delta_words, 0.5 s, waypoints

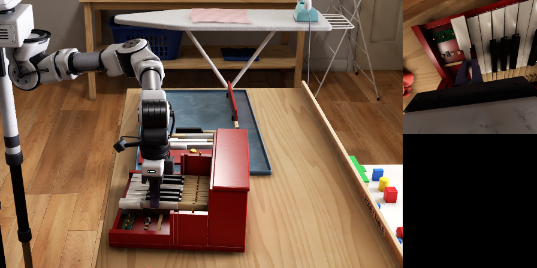R -100 766 1337, 0 100 0, 5 0 100, 10. Base. Camera 843, 1 40 91, 100 -1 0

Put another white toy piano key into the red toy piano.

R right 2 down 7 close 3
